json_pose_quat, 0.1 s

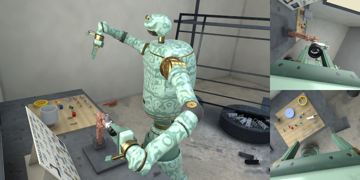R 468 -304 354, 35 0 -94, -1 -100 0, 110. L 406 483 216, 34 -94 0, 0 0 100, 41. Base. Camera 492 1232 708, -20 -90 -37, -98 20 4
{"right": {"position": [0.468, -0.304, 0.354], "rotation": [0.000, -0.984, 0.005, -0.178], "gripper": 0.110}, "left": {"position": [0.406, 0.483, 0.216], "rotation": [0.696, 0.698, 0.122, 0.122], "gripper": 0.041}, "base": [0.000, 0.000, 0.000]}

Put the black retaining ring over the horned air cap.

{"left": {"position": [0.409, 0.475, 0.216], "rotation": [0.695, 0.697, 0.122, 0.122], "gripper": 0.001}}
